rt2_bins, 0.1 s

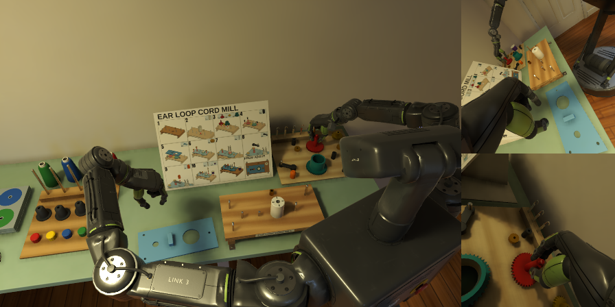R 589 -372 818, 0 0 -100, 95 32 0, 10, tips 15 35 124, 24 59 125, 6 59 125, -10 40 63, -21 40 57. L 489 338 977, -1 0 -100, 19 98 0, 15, tips 15 -26 124, 15 -68 126, 6 -44 74, -10 -40 66, -21 -39 59. Base. Camera -144 405 1770, 63 -32 -71, -48 -88 -3

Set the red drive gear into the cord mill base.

0 128 128 128 128 128 128 255 128 128 128 128 128 128 128 128 128 128 128 128 129 129 127 128 128 128 128 128 128 215 128 128 128 128 128 128 128 128 128 128 128 128 128 128 128 128 128 128
